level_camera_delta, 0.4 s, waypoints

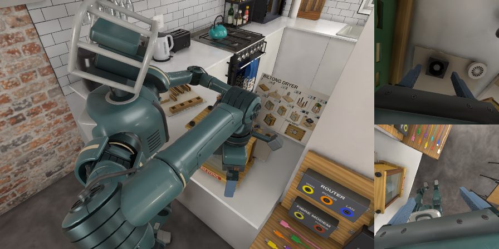R 102 461 355, 0 100 0, -10 0 -100, 110. L 290 829 910, -1 100 0, 52 0 86, 74. Base. Camera 899, 0 65 76, 100 0 0

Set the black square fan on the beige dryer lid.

R500500500 L505539499500505499500 B500500500
